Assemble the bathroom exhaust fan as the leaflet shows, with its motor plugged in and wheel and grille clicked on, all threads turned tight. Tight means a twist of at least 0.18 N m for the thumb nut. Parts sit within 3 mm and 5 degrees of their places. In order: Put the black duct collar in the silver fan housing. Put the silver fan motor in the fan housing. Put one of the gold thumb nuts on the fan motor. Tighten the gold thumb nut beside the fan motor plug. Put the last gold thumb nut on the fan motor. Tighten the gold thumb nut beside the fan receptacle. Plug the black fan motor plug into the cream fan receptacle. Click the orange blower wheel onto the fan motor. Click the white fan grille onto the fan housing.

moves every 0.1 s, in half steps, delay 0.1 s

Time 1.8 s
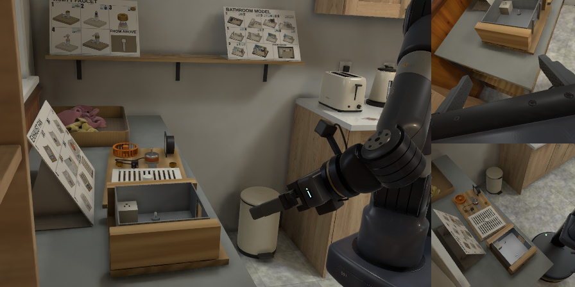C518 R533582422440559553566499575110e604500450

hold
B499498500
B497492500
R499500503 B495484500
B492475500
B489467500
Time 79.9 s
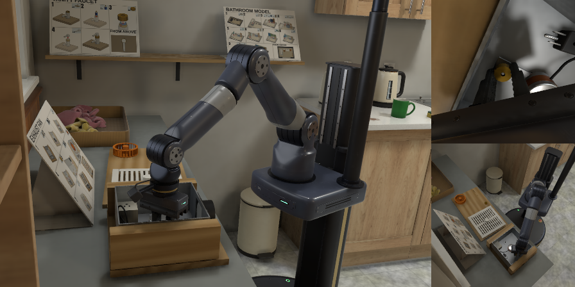C518 R478639479500600500414500551025e527534530

R503498501500506500500
hold
hold
R504498502499502498510
R504498502499502498507
hold
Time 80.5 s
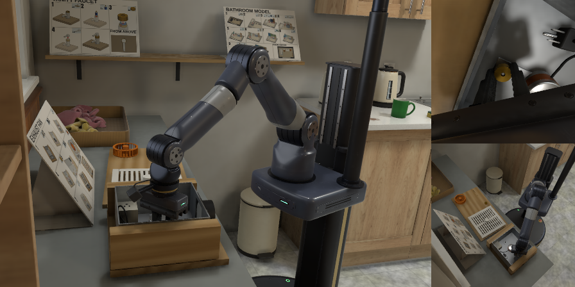C518 R478639479500600500416500554031e527534530

hold
hold
hold
R500478500496492505500
R499454498490480511500
R496424498484468520500
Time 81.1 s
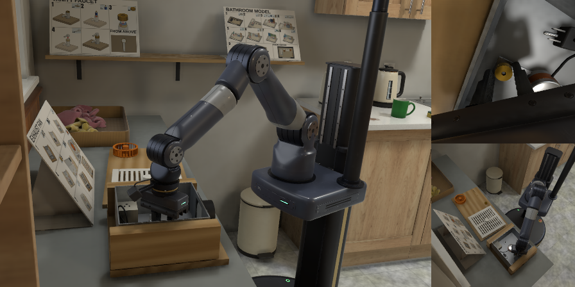C518 R478637479499600498415500552032e527532531

R494406499481460526500
R494400520481454531500
R491412546487454532512
R491434576493458530500
R492460597498466527500
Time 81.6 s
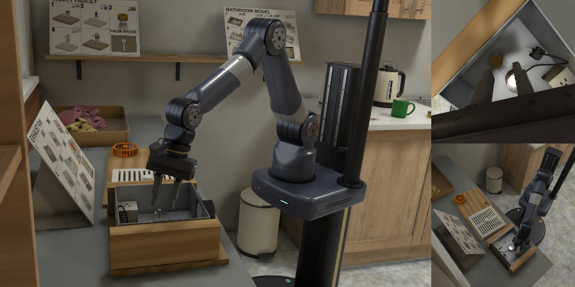C518 R476613485478595478403481515042e542512549

R490470608503472527500
R490474608504474526500
R491476610507476526500
R492478611509480530500
R490480612512480530500
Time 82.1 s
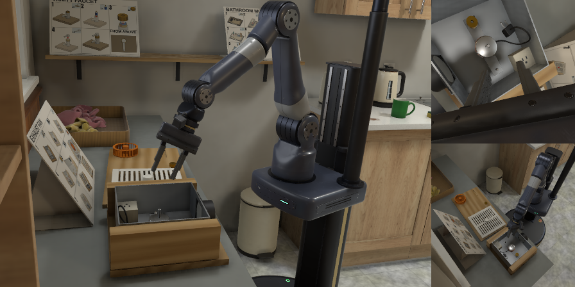C518 R474606510463589473409459492044e551504564

R490484612515482531500
R488490613518484529500
R490494612521486527500
R491500617526488519500
R493506617531488509500
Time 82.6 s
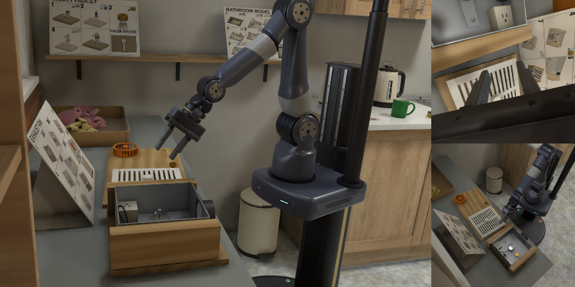C518 R471603540444579477426439470044e562499577

R495512616536486497500
R496518618536486487500
R496522618533486482500
R498526617532484480500
R500532613528482478500
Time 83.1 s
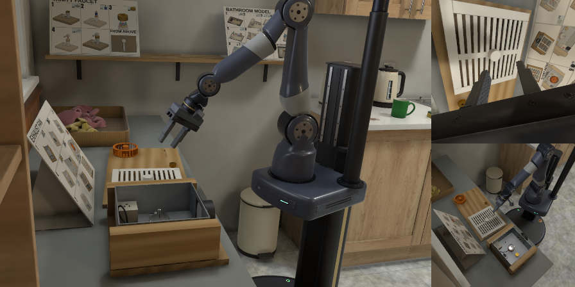C518 R470606571449586493431454444044e562499581

R500534613525482475500
R501534610521482473500
R501536610518480472500
R500540606514476473500
R502548598510470470500
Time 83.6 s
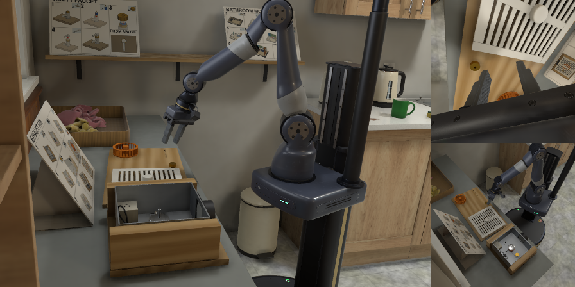C518 R471615601469595505436483425044e549502587

R506568577505462466500
R506580548499458465500
R506574525498464471500
R504552507497474480500
R503526498498486489500
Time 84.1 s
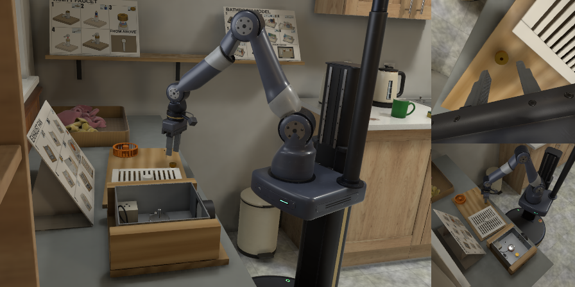C518 R472632618496600501462499407044e529513599

R502506499
hold
hold
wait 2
R501500497
hold
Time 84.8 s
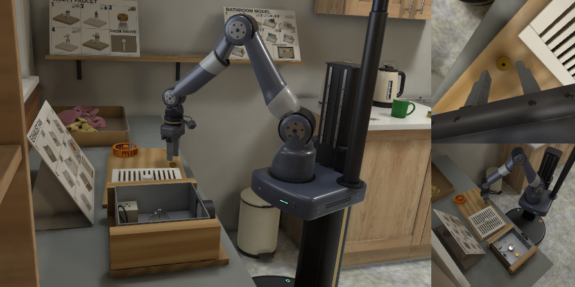C518 R472635618500600500468500405044e526515600

R501500497
hold
hold
hold
R503512501500500500493
R503524501
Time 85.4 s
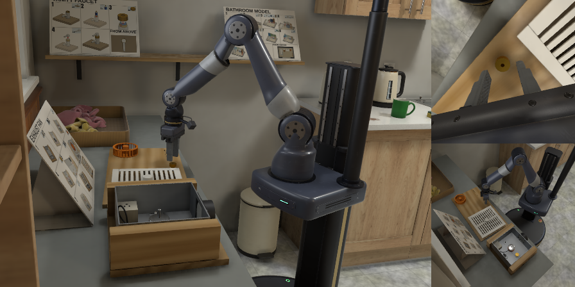C518 R472636618500600500468500405043e526515600

R503526501
R502522499
R502522499
R500518500
R500510500
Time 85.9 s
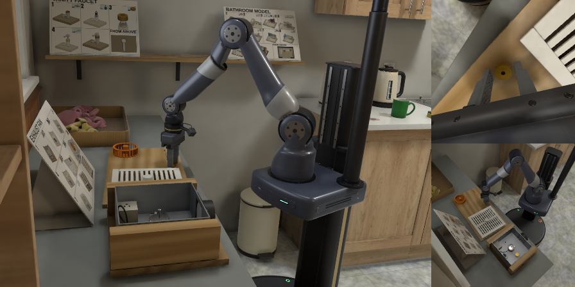C518 R472643618501600500468500405037e522518601

hold
hold
R502498499500500500463
hold
hold
hold
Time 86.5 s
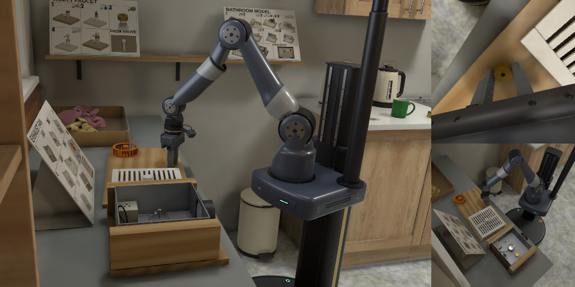C518 R472643618500600500468500405026e521519601

hold
hold
R498478501501488506500
R498456501506476513500
R496430498511462521500
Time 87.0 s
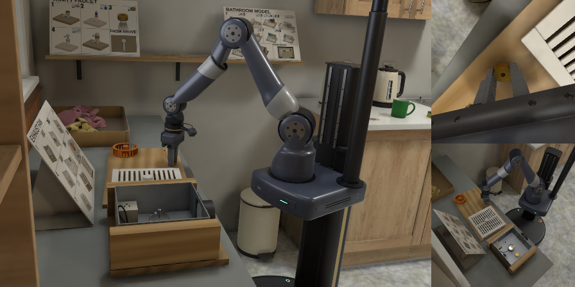C518 R472641618497600501474500404024e522518601

R492414491514450526500
R492412476517442527500
R493422462520438525500
R491434444521436522500
R493446432522434519500
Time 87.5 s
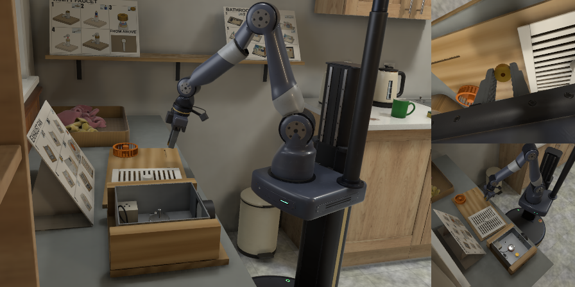C518 R470620612472596508522515404024e542505593

R493458422522434517500
R494462414522434517500
R493466413521434515500
R494468414522436517500
R494470414522436517500
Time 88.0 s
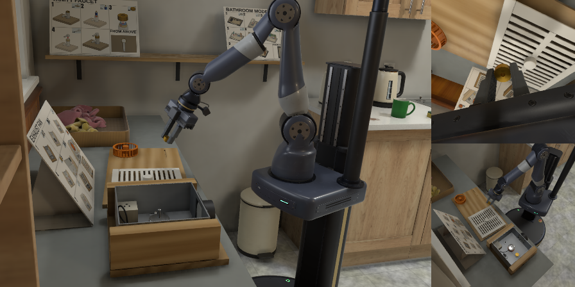C518 R468608588452587503571542444024e558500583

R495470409523436518500
R495476409523436518500
R497480408525436517500
R496486415527438509500
R500492425528440499500
